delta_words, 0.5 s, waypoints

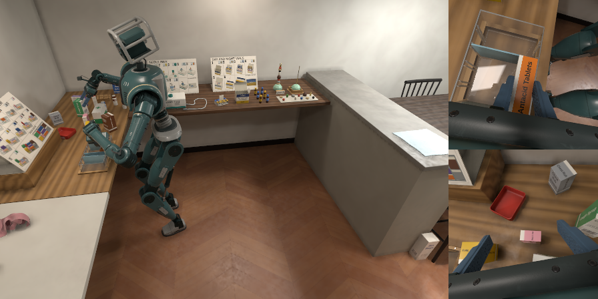R -954 789 1657, -56 76 -32, -50 -1 87, 110. L -712 898 1305, -10 83 55, 98 0 17, 31. Base. Camera 1776, 0 58 81, 100 -1 0

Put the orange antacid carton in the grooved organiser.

R right 0 L down 2 close 31 B500500500
